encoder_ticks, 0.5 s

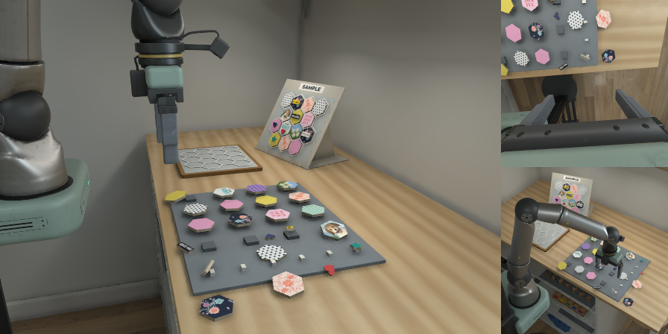R joints 40 8 -10 112 2 60 -52, 312 -323 1063, 0 0 -100, 0 -100 0, 110. Torso joints 514. Camera 264 -941 1230, 27 91 -32, 96 -29 0
2507,2144,1929,3321,2068,2729,1462,110,514

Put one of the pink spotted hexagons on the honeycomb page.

2422,2182,1975,3449,2069,2563,1594,62,514
